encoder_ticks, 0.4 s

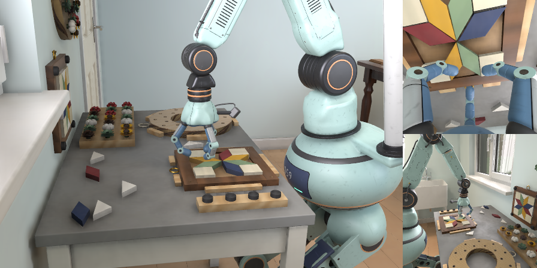R joints -4 11 130 2 29 -42, 327 29 49, -2 3 -100, 71 70 0, 47, tips 0 -31 133, 27 16 133, -27 16 132. Torso joints 167. Base. Camera 597 993 443, -26 -91 -32, -96 27 1
2007,2171,3526,2069,2383,1565,47,0,-31,133,27,16,133,-27,16,132,167,0,0,2048

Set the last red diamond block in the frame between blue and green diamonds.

2032,2261,3325,2058,2489,1637,48,0,-32,133,28,16,133,-27,16,132,167,0,0,2048
